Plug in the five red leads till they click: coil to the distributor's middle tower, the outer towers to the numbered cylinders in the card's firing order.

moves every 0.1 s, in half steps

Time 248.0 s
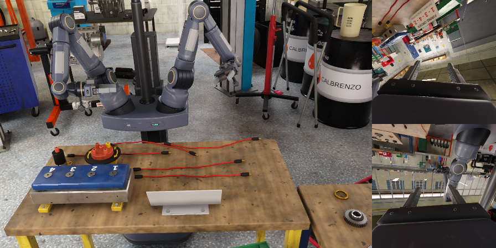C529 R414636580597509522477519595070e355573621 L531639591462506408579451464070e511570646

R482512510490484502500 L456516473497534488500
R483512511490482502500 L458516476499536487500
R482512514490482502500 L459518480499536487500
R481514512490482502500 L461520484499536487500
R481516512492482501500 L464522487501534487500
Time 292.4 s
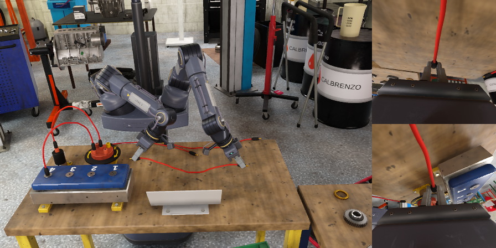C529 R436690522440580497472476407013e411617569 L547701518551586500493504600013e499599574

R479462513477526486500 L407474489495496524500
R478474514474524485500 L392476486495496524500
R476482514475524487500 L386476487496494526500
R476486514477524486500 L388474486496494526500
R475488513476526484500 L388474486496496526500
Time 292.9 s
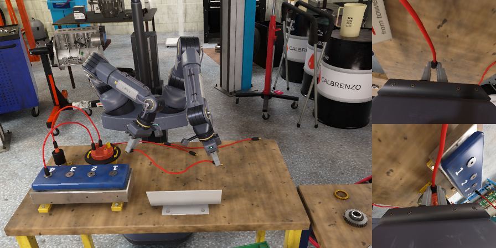C529 R431683526450586491448461424013e399605572 L519695514530595498487506599013e497593579

R476488514474526485500 L384474486495496524500
R478488514475524487500 L386476487495496524500
R478488514475524487500 L386476487496496526500
R478488514475526487500 L388474486496496526500
R478490514477526486500 L390474485493496525500e478498500
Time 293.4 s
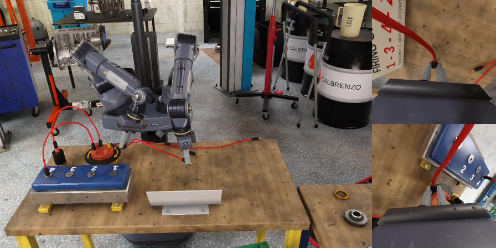C529 R425680529458589481427454450013e389594578 L488688510507600495482507598013e494590581

R477490512477524486500 L389476488493496525500
R475488513475524487500 L387476489495496524500
R478488514475524487500 L390476485495494524500
R478488514474526485500 L385474485496496526500
R477488512475524487500e476478525 L390474485495496524500
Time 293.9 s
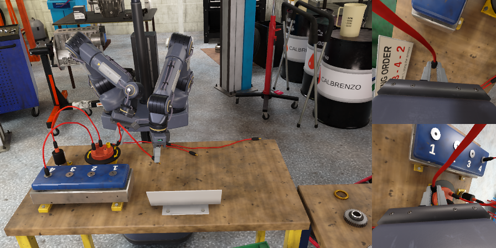C529 R419678532464588469412457479013e382586586 L458682506485598490476507597013e488591580

R477488512475524487500 L386474487493496525500
R478488514474526485500 L386476487494496526500
R479488513474526485500 L388476486496496526500
R479488513475524487500 L388478486496496526500
R479488511475524487500 L388480486493494525500
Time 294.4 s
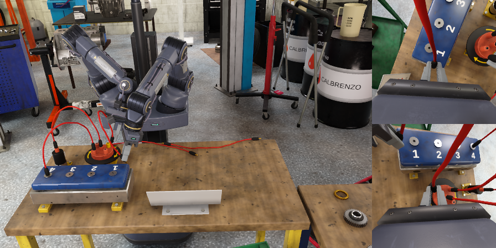C529 R413675534467584457406467507013e377580594 L430676502466593485472505596013e482594577

R477488512475526487500 L391484487493494525500
R477490512475526487500 L386484487493496525500
R479490513475526487500 L387484484496496526500
R479492511474524485500 L390486485496496526500
R479494511475524487500 L391488487493494525500
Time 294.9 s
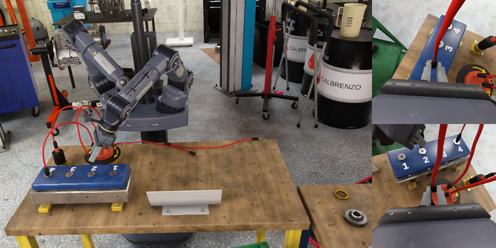C529 R407672537466576445408486537013e376576600 L397672498445581479466502594013e472602572

R479498513478524488500 L398490488492494523500
R485506511483518490500 L418500491495496519500
R490516506488512492500 L443512493497498514500
R495520504492508497500 L472516496
R500516504 L491514499499500503500
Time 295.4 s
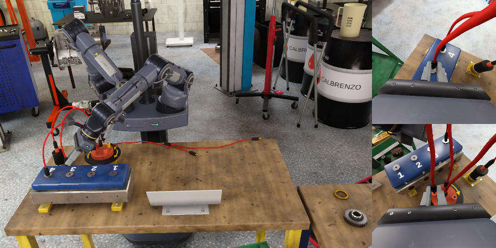C529 R403675539463571440414500551013e377576600 L378674495435571474463500593013e464610569

R501508502 L501506502
hold
hold
hold
R501498502499500498500
hold
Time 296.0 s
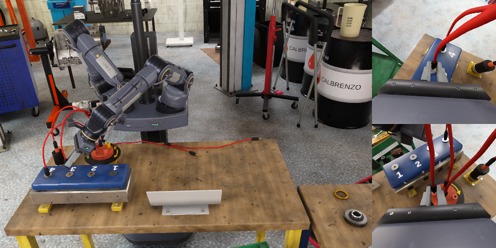C529 R403676539463571439414500552013e378577599 L378675495434571474463500593013e464610569

L503498503
L505498502
hold
hold
hold
R503508501 L498506501498500501500
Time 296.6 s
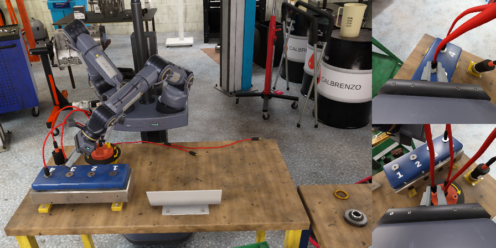C529 R403676539464571439414500552013e377577600 L378675495434571474463500593013e465610569

R502516499 L497512499
R502520499 L500518500
R500518500499500498500 L501518502
R501516502 L499516503
R501514502 L499512503
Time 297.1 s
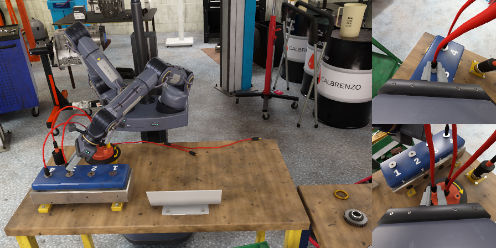C529 R403681538464571439414501552013e379579596 L378680495434570474463500593013e464613567

R501512502 L501512502
R502514504 L502512504
R502514504 L502514504
R502516504502500499500 L502518504
hold
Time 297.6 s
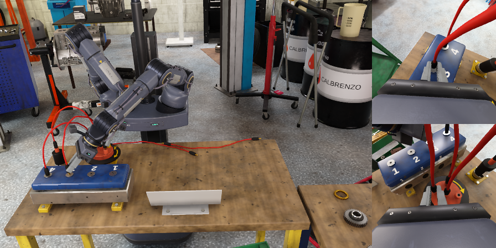C529 R403684539464570438414501552013e381580593 L378681495433569473463501593013e465614566

L501520502503500497500
hold
hold
R502514504506500498500 L501524502502500495500
R502518504 L503530503
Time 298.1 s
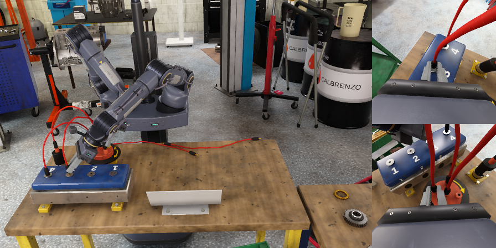C529 R403684538464570439415501552013e381581593 L377682495434570473463500593013e464615566

R502522504 L503526503502500495500
R502526504507498495500 L503530503
R502528504508498494500 L503536503503500492500
R502532504510498494500 L503540503
R502534506 L503544503505500491500
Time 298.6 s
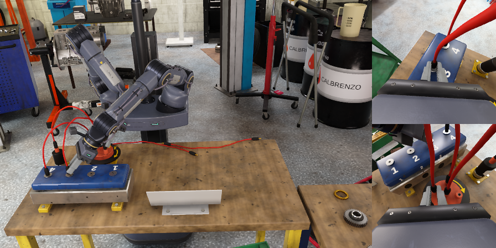C529 R403685539464570438414502552013e382581592 L377683495434570472463501593013e464615566

R502538506 L503548503
R502540506513500495500 L503552503
R502538506 L505554502
R502538506
hold
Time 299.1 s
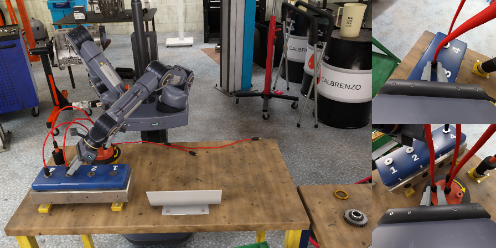C529 R403686539463570438415501552013e382582591 L377684495434570472462501593013e464616566

hold
R502526504509498496500 L503532503504502494500
R502514504506498498500 L503518501503502497500
R501506502 L501508502
R501500502504498498500 L501500502501500497500
R501498502 L501498502
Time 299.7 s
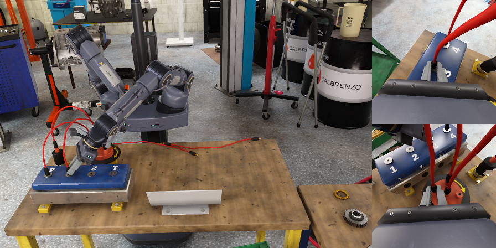C529 R403686538464571439414501552013e382581593 L377684495434570474463500593013e465616566

L503498501500500500500
hold
hold
R502498504498500501510 L503498501500500500511
R502498504498500501507
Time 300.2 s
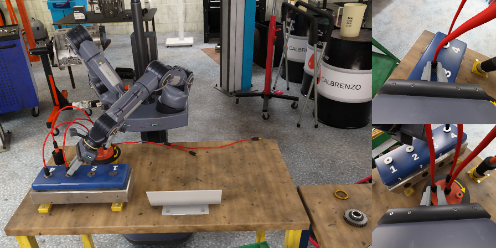C529 R403686538464571439414501552013e382581593 L377684495434570474463500593013e465615566

hold
hold
hold
R501500502
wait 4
R503500501 L500500504
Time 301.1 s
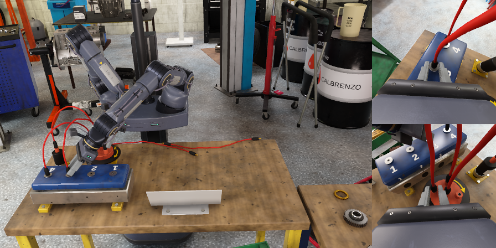C529 R403686539464571439414501552020e382581593 L378684495434570474463500593024e465615566

hold
L499500503
hold
R501500502
R502500504 L502498504
R506492508 L509490505
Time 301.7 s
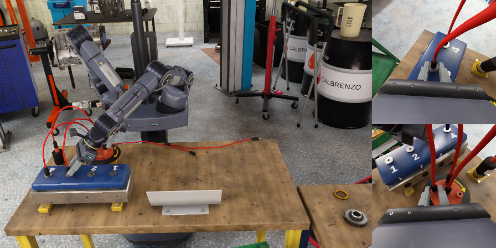C529 R403686539464571439414501552020e382581592 L377684495434570474463500593024e465615566

R509484516 L516480508e508480508
R512476523 L525460509
R516472528 L531440511
R513478525 L531420507
R506490519 L528406504
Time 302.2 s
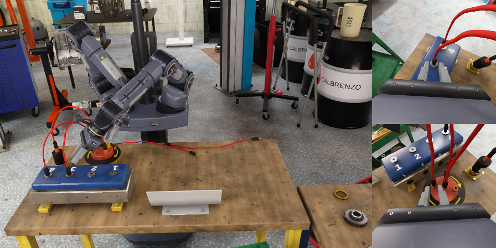C529 R406680544464570439414501551020e382578597 L384669497433570474463500593024e470605570

R502498514 L522396500
R500500511 L523392497
R499502513 L529404497
R500504520 L539428495
R498506527 L558466489
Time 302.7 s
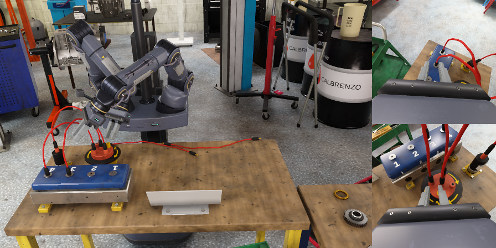C529 R406681548464571439414501551020e382577598 L393645495434570474463500593024e474597576

R497508534e497502499 L575500488499500498500
R497510540504498500500e496500500 L585526491498502494500
R495512541510494502500 L586536494499506492500
R496510538517488504500 L582536499498510484500
R498510536524482505500 L577536503497512477500
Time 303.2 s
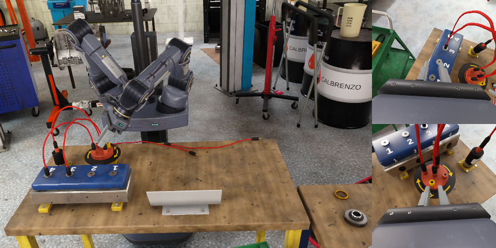C529 R405684557466574442412496547020e381577600 L413652493438574475467504594024e486595576

R495508535527480508500 L571534509496512474500
R495508535530478509500 L568532513496514469500
R497508534529478507500 L568530517496514469500
R496508532531478507500 L568530524496516469500
R496506532532478508500 L571530529496516469500
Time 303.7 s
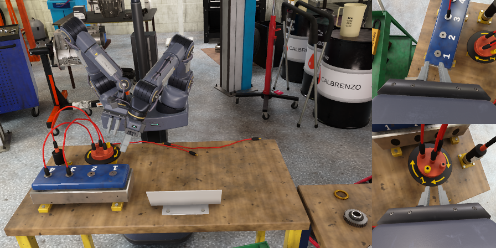C529 R404686567470586460405478523020e374575604 L434662497459589479484515598024e489593578

R496506532530476509500 L568530534496514469500
R496508532529476507500 L566530540497514471500
R496508532529478507500 L567530546497514471500
R498506531530478509500 L568530550496514469500
R498506531530478509500 L566528555494514470500
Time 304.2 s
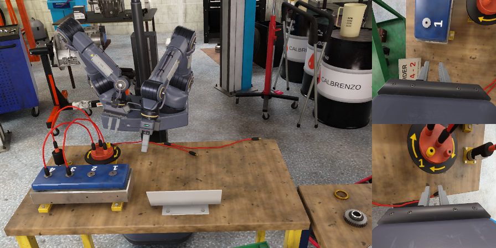C529 R403688574470592476405469497020e370576603 L451670506479596480500521598024e492586586

R496506532532478508500 L568530560496516469500
R496506532532478508500 L569530567497516471500
R496508532530478509500 L569530571497514471500e497470545
R496508532529478507500 L567528574496514469500e492472544
R496506532531478507500 L568530580496514469500
